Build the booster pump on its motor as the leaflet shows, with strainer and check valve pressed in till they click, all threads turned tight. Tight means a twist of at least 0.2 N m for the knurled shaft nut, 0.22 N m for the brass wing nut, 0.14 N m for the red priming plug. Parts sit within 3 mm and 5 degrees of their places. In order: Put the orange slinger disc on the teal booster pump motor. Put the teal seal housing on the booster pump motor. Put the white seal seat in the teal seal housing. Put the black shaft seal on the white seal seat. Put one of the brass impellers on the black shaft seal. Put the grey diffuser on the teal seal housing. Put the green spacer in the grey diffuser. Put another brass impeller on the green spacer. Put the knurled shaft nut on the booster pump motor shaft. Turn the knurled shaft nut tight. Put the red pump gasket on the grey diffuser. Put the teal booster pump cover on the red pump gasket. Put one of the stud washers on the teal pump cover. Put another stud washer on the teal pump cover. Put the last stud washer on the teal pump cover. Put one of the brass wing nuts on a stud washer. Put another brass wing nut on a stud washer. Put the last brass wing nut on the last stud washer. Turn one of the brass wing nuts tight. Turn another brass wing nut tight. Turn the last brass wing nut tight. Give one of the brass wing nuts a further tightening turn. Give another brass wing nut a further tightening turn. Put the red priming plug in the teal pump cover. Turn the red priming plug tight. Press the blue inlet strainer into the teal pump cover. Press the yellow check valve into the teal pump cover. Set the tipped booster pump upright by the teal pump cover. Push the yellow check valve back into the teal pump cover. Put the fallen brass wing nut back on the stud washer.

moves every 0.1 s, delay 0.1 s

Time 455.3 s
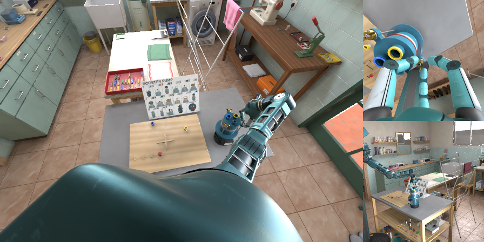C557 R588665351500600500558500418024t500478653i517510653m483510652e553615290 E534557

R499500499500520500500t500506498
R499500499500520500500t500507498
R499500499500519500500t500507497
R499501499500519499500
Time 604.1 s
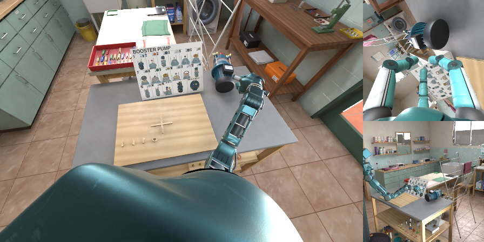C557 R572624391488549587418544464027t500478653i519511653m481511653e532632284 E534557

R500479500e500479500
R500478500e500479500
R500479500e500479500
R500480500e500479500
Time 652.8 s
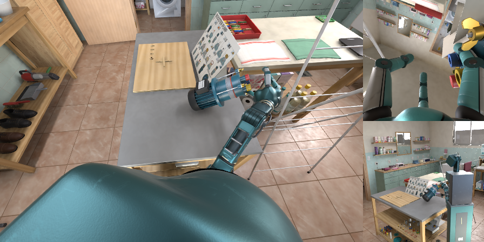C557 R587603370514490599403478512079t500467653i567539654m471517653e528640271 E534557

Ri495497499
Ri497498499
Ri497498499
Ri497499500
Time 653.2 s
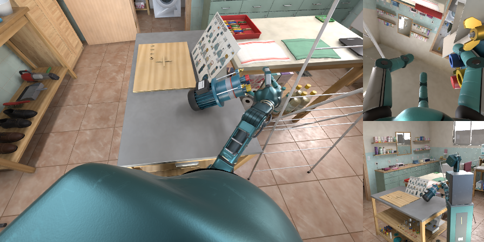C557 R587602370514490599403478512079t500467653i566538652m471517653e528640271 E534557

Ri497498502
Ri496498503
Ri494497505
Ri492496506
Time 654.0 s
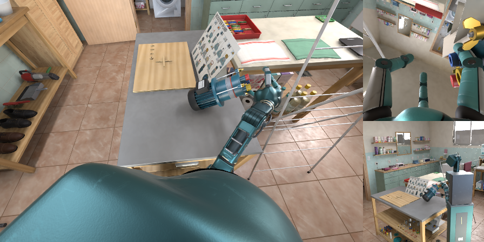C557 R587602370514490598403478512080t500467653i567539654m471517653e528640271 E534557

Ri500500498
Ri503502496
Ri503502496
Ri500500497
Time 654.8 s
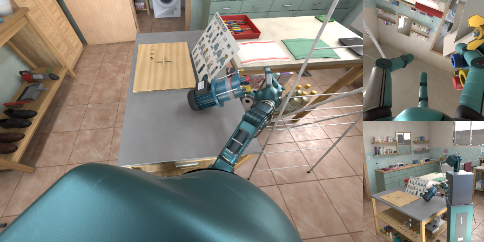C557 R587602370514489598403478511081t500467653i569540650m471517653e528640271 E534557

Ri492496506
Ri490495505
R498498499i490494503
Ri492495501
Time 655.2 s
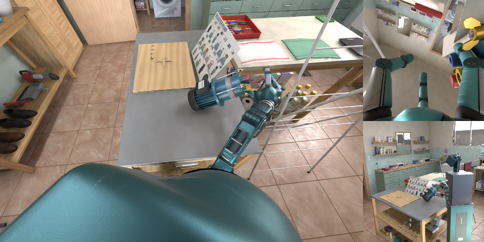C557 R587602370514490598403478511080t500467653i567539654m471517653e528640271 E534557

Ri498499499
Ri503502496
Ri504502496
Ri503502496
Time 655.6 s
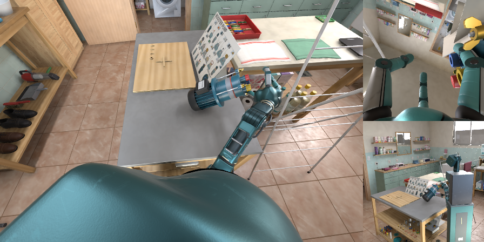C557 R587602370514490598403478511080t500467653i568539652m471517653e528640271 E534557

Ri499499498
Ri495497501
Ri492495505
Ri493496506
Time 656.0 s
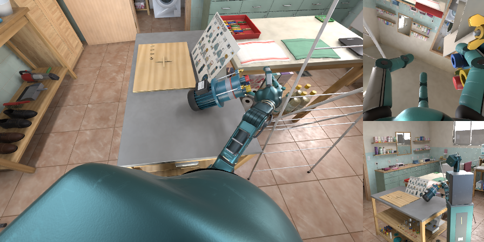C557 R587602370514489598403478511081t500467653i569540649m471517653e528640271 E534557

Ri492496506
Ri492496505
Ri490494505
Ri489494503
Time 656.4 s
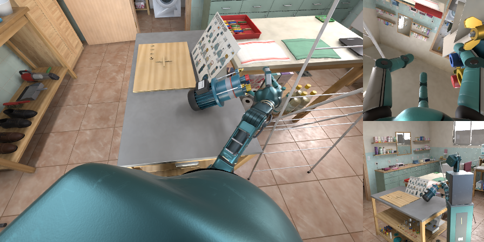C557 R587602370514489598403478511080t500467653i568539653m471517653e528640271 E534557

Ri490494501
Ri497498499
Ri501500497
Ri501501497
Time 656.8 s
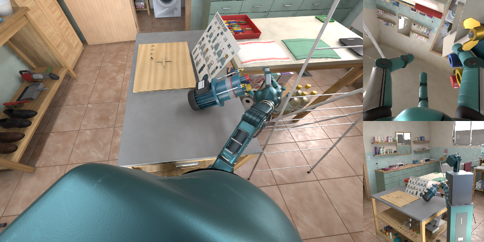C557 R587602370514490598403478511078t500467653i566538653m471517653e528640271 E534557

hold
Ri497499500
Ri495497502
Ri494496504
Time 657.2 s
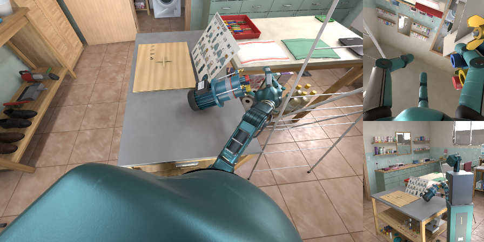C557 R587602370514489598403478511081t500467653i568540650m471517653e528640271 E534557

R495499501i492496506
R493496501499500501500
R491492502500500499500i491495505
R489489504500499498500i491495504
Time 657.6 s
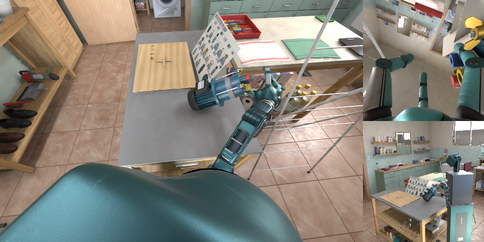C557 R586602370514489599403478511080t500467653i567539653m471517653e528640271 E534557

R486487506500497497500i490494502
R485485508500495496500i494497500
R484485510501493496500i500500498
R483485511502493496500i503502496
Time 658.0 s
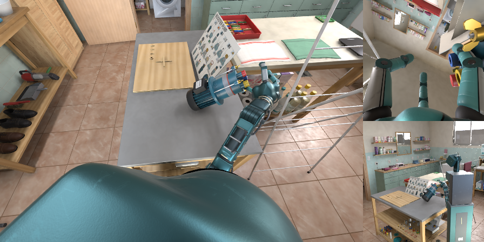C557 R582597373509489599401487507078t500467653i566538654m471517653e528639273 E534557

R481486510502493496500i503502496
R480488510501493495500i501500497
R480490509501493495500i498499500
R481492507500494496500i496498503
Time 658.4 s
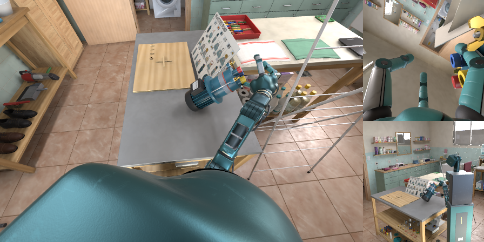C557 R575591377498486599400497498081t500467653i569540650m471517653e529637276 E534557

R484494504500496498500i494496505
R487496503500498498500i492496506
R490498502
Ri492495505
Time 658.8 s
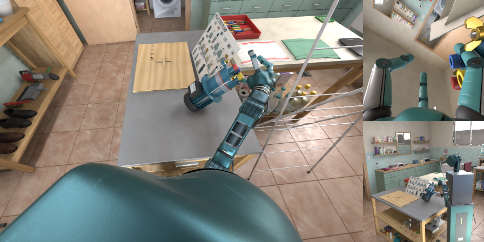C557 R570588379491484598400505491079t500467653i567539653m471517653e529637277 E534557

Ri493496503
Ri494497501
Ri499499498
R498499500i505503496
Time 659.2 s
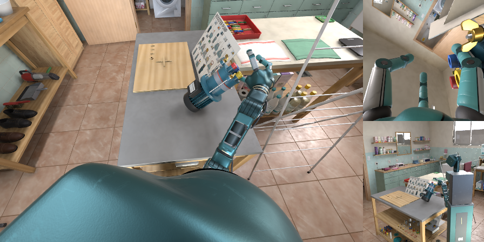C557 R569587379490484598401505491077t500467653i564537655m471517653e528637277 E534557

R496498500i507504494
R494498500i507504494
R491498501498500502500i504502496
R488497502498500503500i501500500
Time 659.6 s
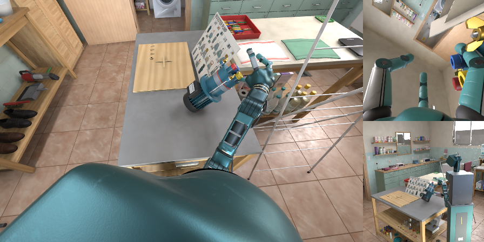C557 R568586379490484598401505491081t500467653i570540650m471517653e528637277 E534557

R486497502498500504500i496498505
R486498502498500504500i493496506
R487498502498500504500i493496506
R488496502498500504500i492495506
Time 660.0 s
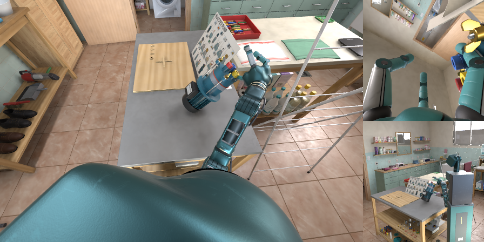C557 R564583379490485598401503490081t500467653i569540651m471517653e527637278 E534557

R488496501498500503500i492495504
R487496500498499503500i494496502
R488497501i501500498
R488496501498500502500i508504495
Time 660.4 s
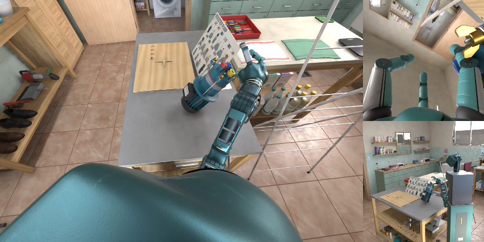C557 R559581380489486598401499489074t500467653i560535657m471517653e526636280 E534557

R489497500498500502500i508504495
R490497500499499502500i507504494
R493498500i506504495
R495500500i506504497
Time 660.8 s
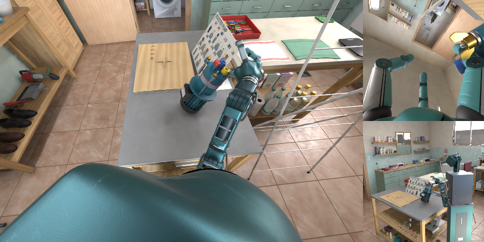C557 R554579380489487599401496488079t500467653i566538652m471517653e525636282 E534557

R498501500499500500500i507504499
Ri503502501
R502503500i500500503
Ri498499503
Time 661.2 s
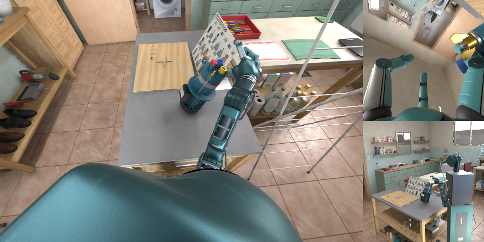C557 R552578380489487599401495488080t500467653i568539651m471517653e524635282 E534557

Ri497498503
Ri496498502
Ri495497501
Ri497498499
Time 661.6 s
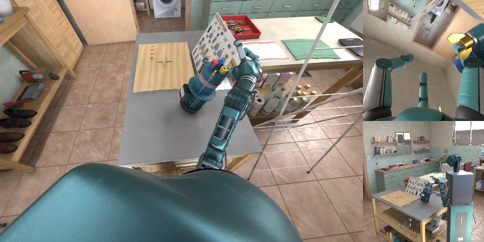C557 R553579380489488599401495488079t500467653i567539654m471517653e524636282 E534557

Ri502501497
R499499500i505503495
R496498500500500498500i506503495
R491496500500500496500i506504496
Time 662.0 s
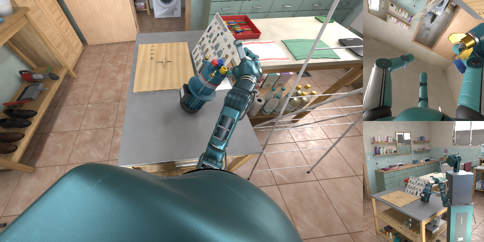C557 R552579380489488599401495488078t500467653i565538652m471517653e524636282 E534557

R487496500500500494500i507504498
R485496500500500493500i505503500
R484497499500500493500i500500503
R484497500500499492500i496498504
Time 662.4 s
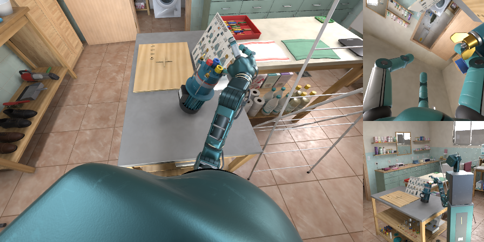C557 R548576380488488599401502488080t500467653i568539651m471517653e522636283 E534557

R484496500500499492500i494497505
R483495500500500492500
R483495500501500492500i493496503
R483495500501499491500i492496501
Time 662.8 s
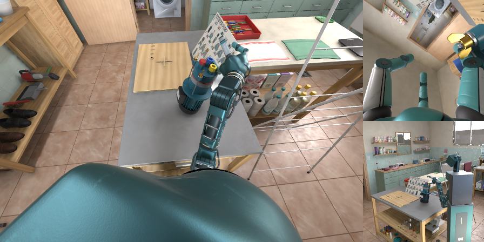C557 R540575379487490599401511488080t500467653i568539654m471517653e519636283 E534557

R485496499501499491500i498499499
R486496498501500491500i503502496
R486497499501500492500i505503495
R487498500500500492500i503502496
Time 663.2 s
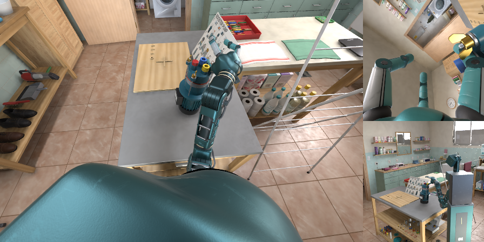C557 R531573379485490598403523488080t500467653i567539652m471517653e515637283 E534557

R489500499500500492500i502501497
R491501499500500492500i501501500
R493501499499499492500i500500503
R494501499499499493500i494497505
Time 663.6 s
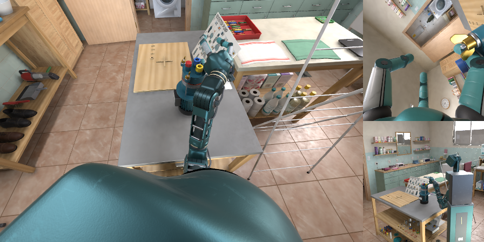C557 R524572379484490598405530488079t500467653i567539650m471517653e512637283 E534557

R496501499500500493500i492496506
R496500499500500493500i492495505
R498499499500500494500i492495504
R499498500500499495500i492495503
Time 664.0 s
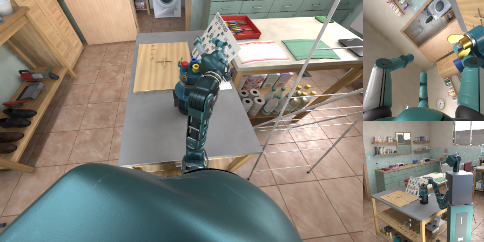C557 R520573379484492598407535488080t500467653i567539654m471517653e510638282 E534557

R500498501501499495500i492495501
R500498501i497498499
R501498500500500499500i501501497
R501498500500500501500i503502496
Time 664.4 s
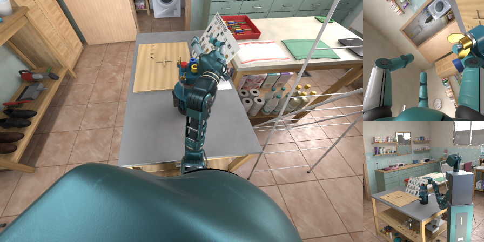C557 R518573379484492598408538488078t500467653i565537653m471517653e509638282 E534557

R500499500500501501500i504502496
R498500499500501501500i504502497
R497500499499500501500i505503499
R497501500499500501500i503502502
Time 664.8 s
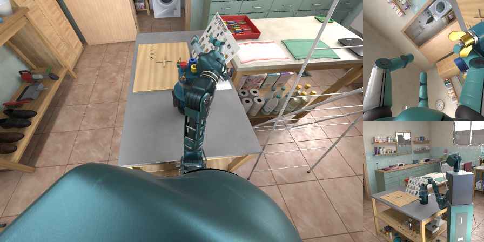C557 R518572378485491599407535489079t500467653i566538650m471517653e508638282 E534557

Ri498499504
Ri495497505
Ri496497504
Ri497498502
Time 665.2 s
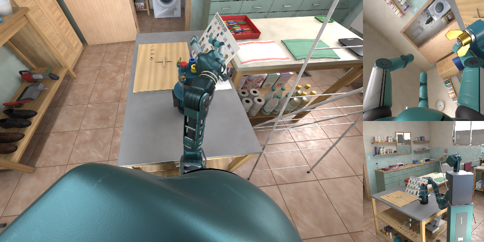C557 R517573379485492599407535489078t500467653i565537655m471517653e507638282 E534557

R500499499i500500499
Ri507504495
Ri508504494
R500500500i507504494
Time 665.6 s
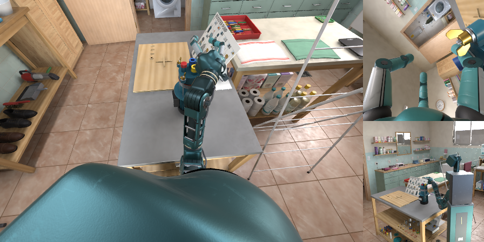C557 R517572378485492599407535489078t500467653i565538654m471517653e507638282 E534557

Ri507504494
R500499500i506503496
R499497500i506503498
R499495499i504502501
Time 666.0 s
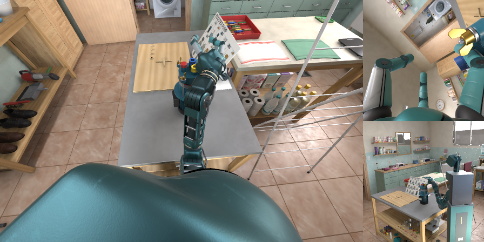C557 R517572379485492599407535489080t500467653i568539650m471517653e507638283 E534557

R499491499i496498504
R499488499i493496506
R499488499i492495506
R502486498i490494505
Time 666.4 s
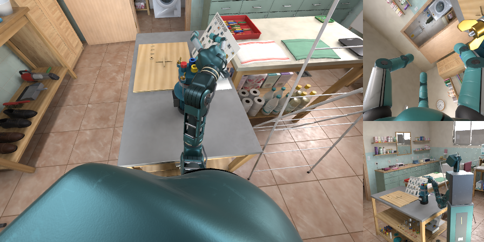C557 R517568378485492599407535489079t500467653i567539653m471517653e507636285 E534557

R505483495i494496502
R511481490i500500499
R517483483i505503497
R522487478i506503497
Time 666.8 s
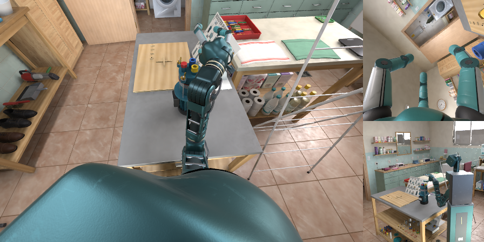C557 R520561375485492599407535489075t500467653i561535656m471517653e509633290 E534557

R524491477i504502497
R522494479
R517496483
R511497489
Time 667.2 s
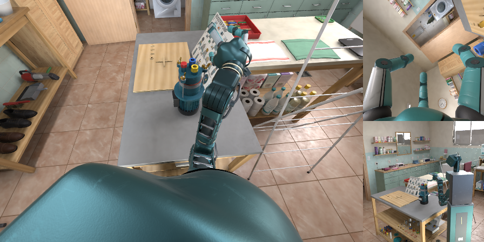C557 R530557366485492599407535489078t500467653i566538653m471517653e517632290 E534557

R505498495
R502499499
hold
hold
Rt500516501i487493502m491505500
